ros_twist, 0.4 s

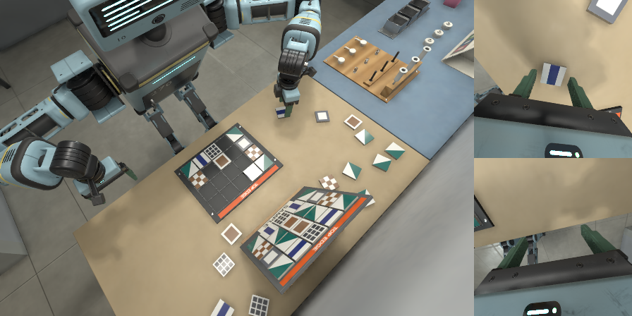R 348 -371 89, 0 0 -100, -1 -100 0, 105. L 462 257 39, 1 0 -100, 86 -51 1, 62. Base. Camera 800 -210 774, -36 24 -90, 65 75 -7

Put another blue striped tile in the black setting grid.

right_twist: {linear: {x: 0.000, y: 0.000, z: 0.000}, angular: {x: 0.00, y: 0.00, z: 0.00}}
right_gripper: {position: 0.105}
left_twist: {linear: {x: 0.001, y: -0.004, z: -0.043}, angular: {x: 0.00, y: 0.02, z: -0.02}}
left_gripper: {position: 0.062}
cmd_vel: {linear: {x: 0.000, y: 0.000}, angular: {z: 0.000}}
